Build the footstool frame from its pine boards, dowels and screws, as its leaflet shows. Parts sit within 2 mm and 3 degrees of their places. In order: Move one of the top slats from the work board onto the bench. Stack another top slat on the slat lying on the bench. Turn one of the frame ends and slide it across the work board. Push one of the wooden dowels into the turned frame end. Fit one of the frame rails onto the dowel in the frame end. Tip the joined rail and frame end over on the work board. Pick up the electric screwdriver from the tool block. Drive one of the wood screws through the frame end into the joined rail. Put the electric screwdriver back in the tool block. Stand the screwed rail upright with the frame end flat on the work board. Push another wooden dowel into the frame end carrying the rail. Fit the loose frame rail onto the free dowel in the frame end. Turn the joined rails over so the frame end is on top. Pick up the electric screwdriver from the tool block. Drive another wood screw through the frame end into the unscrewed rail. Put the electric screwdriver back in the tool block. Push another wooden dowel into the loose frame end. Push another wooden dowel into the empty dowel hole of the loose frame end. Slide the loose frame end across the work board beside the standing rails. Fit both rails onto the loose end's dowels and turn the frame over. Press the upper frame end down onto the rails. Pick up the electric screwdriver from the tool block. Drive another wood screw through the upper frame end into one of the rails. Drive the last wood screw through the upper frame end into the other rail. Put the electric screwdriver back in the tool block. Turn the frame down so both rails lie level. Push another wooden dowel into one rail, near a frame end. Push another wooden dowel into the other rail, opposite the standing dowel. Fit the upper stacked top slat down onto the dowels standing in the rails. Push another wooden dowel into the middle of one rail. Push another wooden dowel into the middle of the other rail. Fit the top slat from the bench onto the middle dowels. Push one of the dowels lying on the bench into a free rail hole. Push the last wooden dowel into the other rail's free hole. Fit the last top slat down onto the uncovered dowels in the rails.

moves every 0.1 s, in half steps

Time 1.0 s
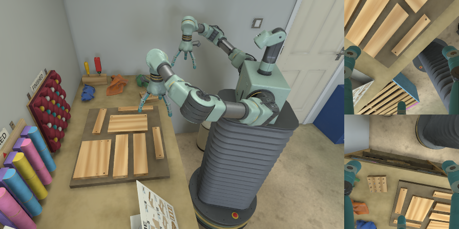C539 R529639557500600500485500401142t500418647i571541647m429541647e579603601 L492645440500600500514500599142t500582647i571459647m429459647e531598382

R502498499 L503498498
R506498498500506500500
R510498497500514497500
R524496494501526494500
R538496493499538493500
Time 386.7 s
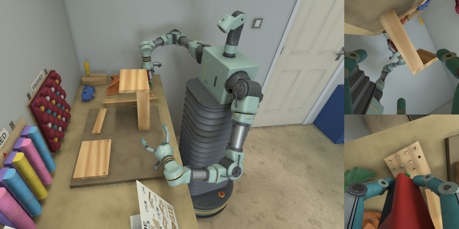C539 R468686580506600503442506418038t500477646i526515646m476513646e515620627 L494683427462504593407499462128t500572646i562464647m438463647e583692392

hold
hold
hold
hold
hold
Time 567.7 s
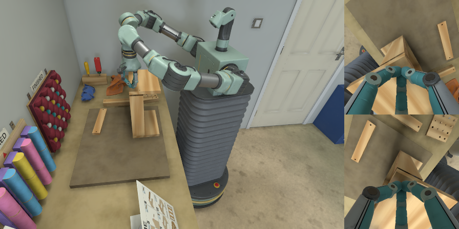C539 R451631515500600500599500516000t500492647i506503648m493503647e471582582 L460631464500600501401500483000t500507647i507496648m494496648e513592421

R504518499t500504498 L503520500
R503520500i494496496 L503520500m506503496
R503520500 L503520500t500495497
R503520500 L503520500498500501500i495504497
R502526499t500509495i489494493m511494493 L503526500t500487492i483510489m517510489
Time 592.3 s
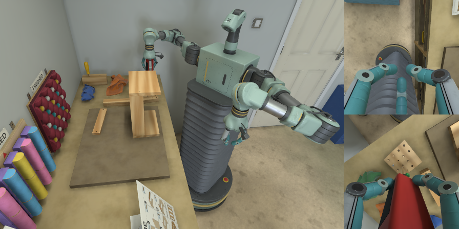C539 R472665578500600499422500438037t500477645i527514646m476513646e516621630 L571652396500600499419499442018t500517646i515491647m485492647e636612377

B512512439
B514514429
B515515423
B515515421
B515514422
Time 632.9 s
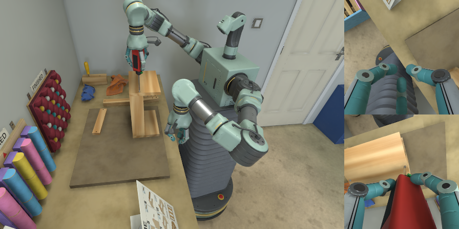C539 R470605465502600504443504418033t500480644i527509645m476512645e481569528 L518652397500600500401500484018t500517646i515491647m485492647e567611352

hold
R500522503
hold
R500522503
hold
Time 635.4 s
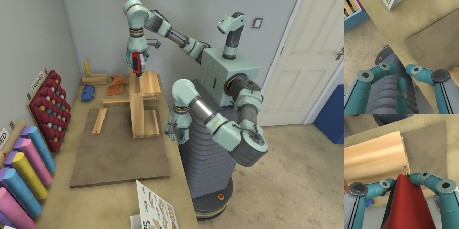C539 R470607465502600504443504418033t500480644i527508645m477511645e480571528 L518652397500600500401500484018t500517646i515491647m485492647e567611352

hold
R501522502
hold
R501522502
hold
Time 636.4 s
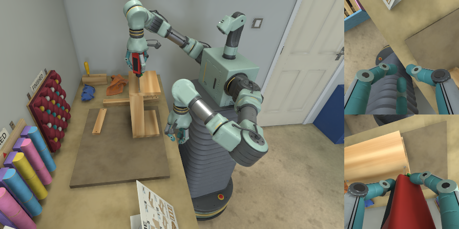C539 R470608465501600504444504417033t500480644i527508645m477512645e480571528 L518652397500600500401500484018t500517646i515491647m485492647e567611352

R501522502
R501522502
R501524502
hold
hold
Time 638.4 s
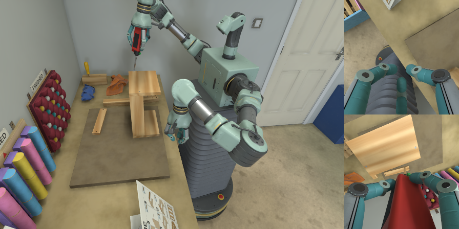C539 R467589488481598490438480424033t500480644i528508645m477512645e485563552 L517652398500600500401500485018t500517646i515491647m485492647e567611352

R513502657478510524500
R521516654479510519500i455482467m542478465
R526530652483510513500
R531540648488512507500
R534548645490514503500
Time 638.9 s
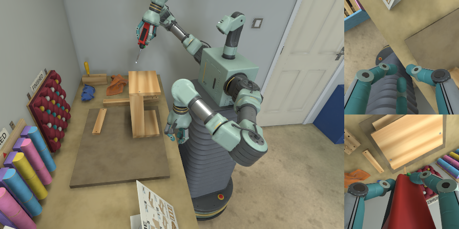C539 R471594521467592478436461434033t500480644i528507645m478513645e491577589 L517652398500600500401500484018t500517646i515491647m485492647e568611352

R538556640492514499500
R543564637495516496500
R546568631497516492500
R548572627498518491500
R549576622499518488500
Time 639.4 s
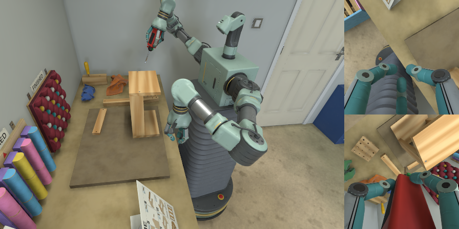C539 R480610551468592478427461444033t500480644i528507645m478512645e507597615 L517652398500600500401500484018t500517646i515491647m485492647e568611352

R551582618502520486500
R553584614504520482500
R556586611505520481500
R558590607507520479500
R560592603508522478500
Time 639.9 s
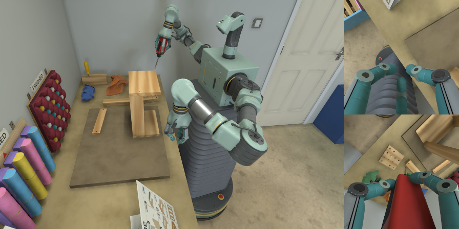C539 R491630576477596484415472455033t500480644i528507645m478513645e530618629 L517652398500600500401500484018t500517646i515491647m485492647e567611352

R560596600510524477500e630548528
R560596597510526474500e640520521
R562596593513526475500
R559590583513524475500
R554582572513522477500
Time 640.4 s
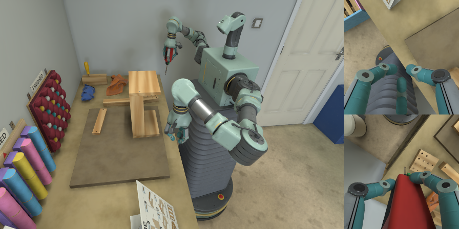C539 R505652597494600495405493471033t500481644i528507645m478513645e559625633 L517652398500600500401500484018t500517646i515491647m485492647e567612352

R542564554510520480500
R531544537509516485500
R516522518
R508506507
hold
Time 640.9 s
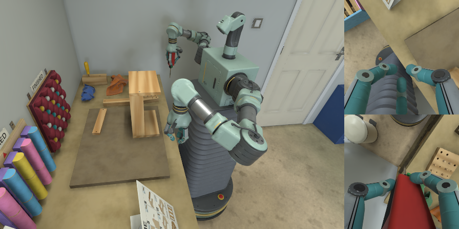C539 R510661604502600500402502479033t500481644i528507645m478513645e568625633 L517652398500600500401500484018t500517646i515491647m485492647e567612352

R503494498500500500500i456481467m542478465
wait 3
R503494498
R504494495
R504494492
hold
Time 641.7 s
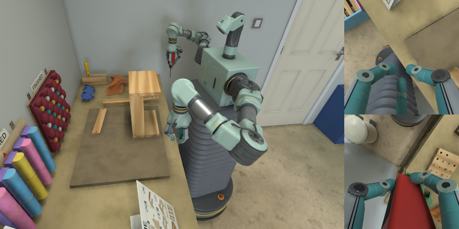C539 R510660603502600500402502479033t500480644i528507645m478513645e568625633 L517652398500600500401500484018t500517646i515491647m485492647e567612352

hold
hold
R486498505500498503500
R475500510499496506500
R475500510
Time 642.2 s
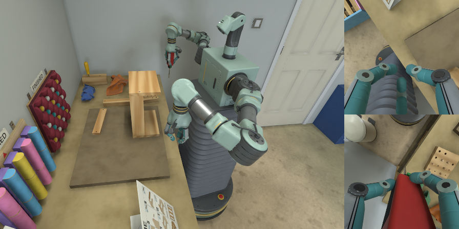C539 R507661604501600500402501478033t500480644i528507645m478513645e567625633 L517652398500600500401500484018t500517646i515491647m485492647e567612352

hold
hold
hold
hold
hold
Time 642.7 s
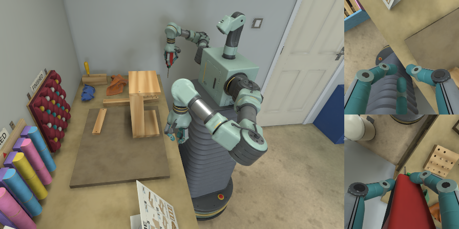C539 R506661604500600500403500478033t500480644i528507645m478513645e566625633 L517652398500600500401500484018t500517646i515491647m485492647e567612352

B500500501
B499498508
B496496521
R503496500 B494492537
B491489551
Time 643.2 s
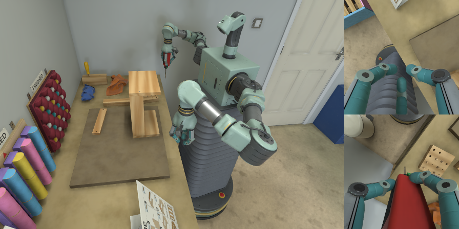C539 R499661601500600500404500471033t500480644i528507645m478513645e560625633 L525653395500600500403500478018t500517646i515491647m485492647e575612353

B490486563
B488485572
B488484577
B487483579
B488483577
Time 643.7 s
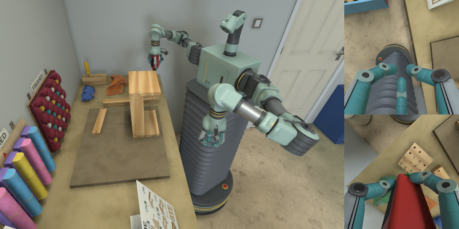C539 R478661586500600500415500448033t500480644i528507645m478513645e529625632 L554652393500600500411500454018t500517646i515491647m485492647e612612364

B488484572
B490487563
B491489552
B494492538
B496495522
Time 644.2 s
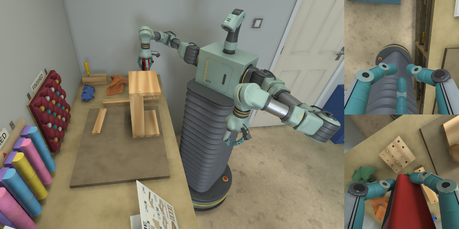C539 R464661571500600500426500433033t500480644i528507645m478513645e504625626 L575652397500600500421500438018t500517646i515491647m485492647e640612380

B498497511
B494493513
B487484526
B479473543
B473464556
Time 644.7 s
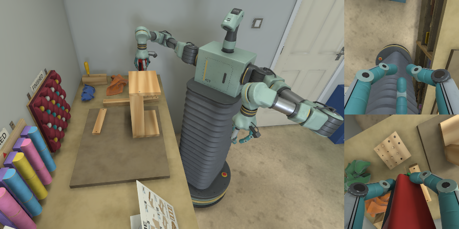C539 R458660567500600500432500426033t500480644i528507645m478513645e494625626 L585653403500600500427500431018t500517646i515491647m485492647e649612392

B468458567
B465453574
B464451579
B464451579
B466453575
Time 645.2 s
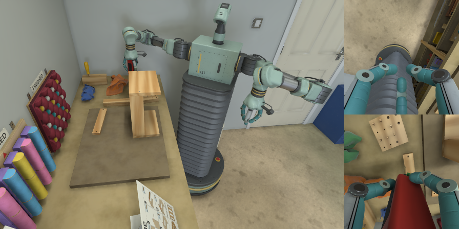C539 R440661562500600500453500411033t500480644i528507645m478513645e461625626 L604652436500600500447500415018t500517646i515491647m485492647e670612439

B469458567
B474465557
B479473544
B486482529
B494492513
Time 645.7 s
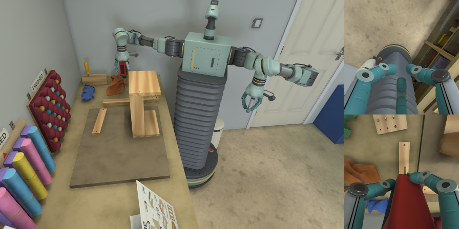C539 R429661556501600500468500405033t500480644i528507645m478513645e437625621 L611652458500600499462499408018t500517646i515491647m485492647e677612475

hold
hold
hold
hold
hold
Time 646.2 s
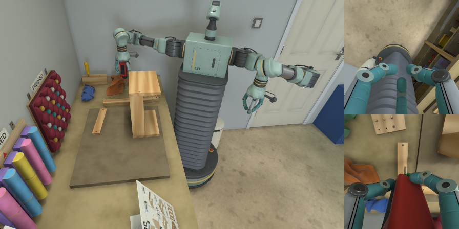C539 R430661554500600500468500405033t500480644i528507645m478513645e437625621 L612653456500600500462500408018t500517646i515491647m485492647e677612476

hold
hold
hold
hold
hold
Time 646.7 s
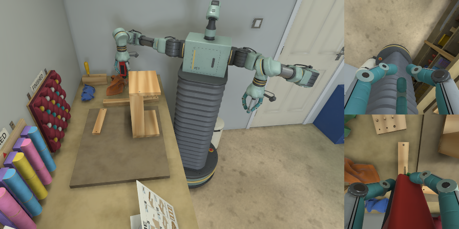C539 R430661555500600500468500405033t500480644i528507645m478513645e437625621 L612652457500600500462500408018t500517646i515491647m485492647e677612476

hold
R488496504504508502500
R468498505509518505500
R433498509519532511500
R402500518525540516500
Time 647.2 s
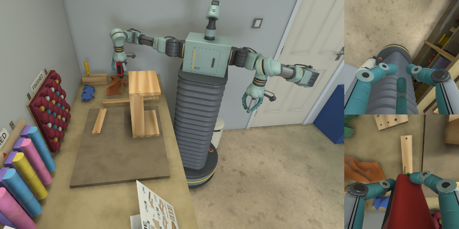C539 R422661556497600507457505410033t500480644i528507645m478513645e435623619 L612652457500600500462500408018t500517646i515491647m485492647e677612476

R377498534528546519500e482442473
R365498551526546520500e487438477
R366494571519548521500e498452494
R371494588512546519500e502470499
R379490602503546518500
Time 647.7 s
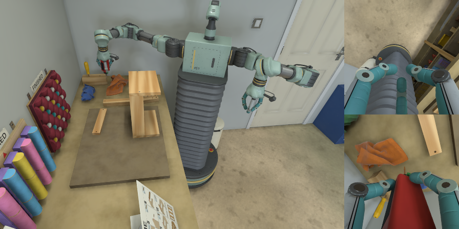C539 R393662570490596525427510432033t500481644i528507645m478513645e433612616 L612652457500600500462500408018t500517646i515491647m485492647e677612476

R390488613498544514500
R400486623493544511500
R411486633488544507500
R420488641482542503500
R432492647477540500500
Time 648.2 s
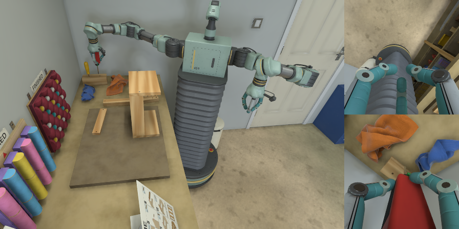C539 R372660597494598520409503460033t500481644i528507645m478513645e436611620 L612652457500600500462500408018t500517646i515491647m485492647e677612476

R449496636478536497500
R462498621476532496500
R472502600481528495500
R479508587481526495500
R486518569485522494500
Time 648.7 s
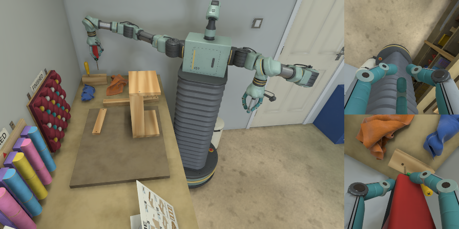C539 R364662620502600504402502482033t500480644i528507645m478513645e433611616 L612652457500600500462500408018t500517646i515491647m485492647e677612476

R496526546490516497500
R500528523
R502518509500504500500
hold
R504496502
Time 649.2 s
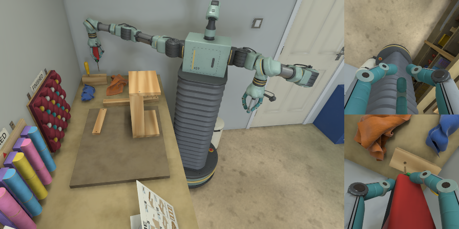C539 R363667624503600501401504488033t500480644i528507645m478513645e430613610 L612652457500600500462500408018t500517646i515491647m485492647e677612476

hold
hold
R504510499500500503500
R504526499
R504538499
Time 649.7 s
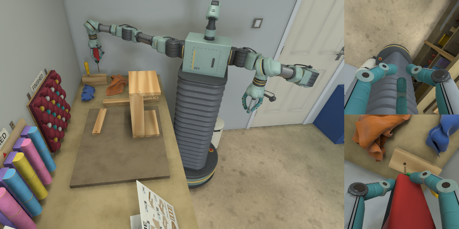C539 R363670624502600502401503488033t500481644i528507645m478513645e431615613 L612652457500600500462500408018t500517646i515491647m485492647e677612476

R504538499501502502500
R504528499
R504520499
R504512502
R504512502
